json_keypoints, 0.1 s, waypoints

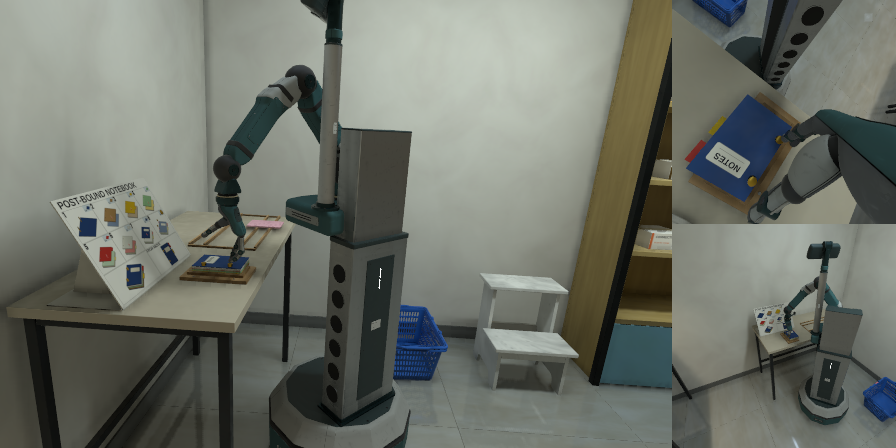R 68 468 102, 46 39 -80, -61 -52 -60, 92, tips 16 -8 124, 21 98 127, 4 101 125. Base. Camera -1004 956 477, 73 -64 -25, -65 -76 6
{"arm": {"points": [13.7, 420.7, 198.0, 102.5, 497.1, 136.1, 34.5, 438.7, 68.4], "thumb": [15.6, -7.7, 124.4], "index": [21.2, 97.6, 126.7], "middle": [4.4, 101.3, 125.3]}, "base": [0.0, 0.0, 0.000]}

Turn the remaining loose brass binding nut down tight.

{"arm": {"points": [34.2, 399.0, 198.5, 52.0, 514.9, 136.6, 38.3, 425.8, 68.7], "thumb": [15.5, -7.8, 124.7], "index": [21.2, 102.4, 125.0], "middle": [4.4, 101.1, 125.3]}, "base": [-0.1, 0.0, 0.001]}
